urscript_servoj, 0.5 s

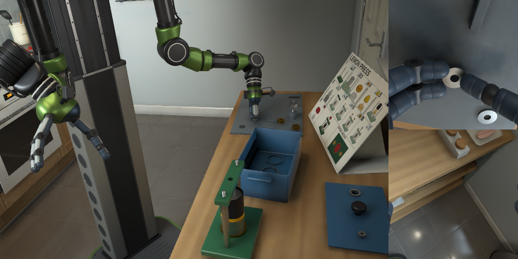R joints 33 -11 135 41 -105 53, 455 -355 333, 67 -24 -71, 1 -95 32, 126, tips 0 -75 146, 12 74 147, -12 74 147. L joints 66 -3 79 37 -94 63, 269 484 14, 1 0 -100, 68 -74 1, 11, tips 0 15 129, 12 -12 131, -12 -14 131. Torso joints 827. Base. Camera 1101 -580 707, -67 58 -47, 69 72 -9
servoj([0.5832, -0.1931, 2.3573, 0.7192, -1.8366, 0.9210]) # right
rq_move(0) # right
set_thumb([0.000, -0.075, 0.146]) # right
set_index([0.012, 0.074, 0.147]) # right
set_middle([-0.012, 0.074, 0.147]) # right
servoj([1.1575, -0.0495, 1.3875, 0.6401, -1.6441, 1.1006]) # left
rq_move(233) # left
set_thumb([0.000, 0.015, 0.129]) # left
set_index([0.012, -0.012, 0.131]) # left
set_middle([-0.012, -0.014, 0.131]) # left
set_torso([0.827])
set_base([0.000, 0.000, 0.0000])

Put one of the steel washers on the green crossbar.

servoj([1.1590, -0.0672, 1.4626, 0.6435, -1.6912, 1.1336]) # left
rq_move(255) # left
set_thumb([0.000, 0.012, 0.128]) # left
set_index([0.012, -0.009, 0.129]) # left
set_middle([-0.012, -0.010, 0.129]) # left
set_base([0.000, 0.000, -0.0004])
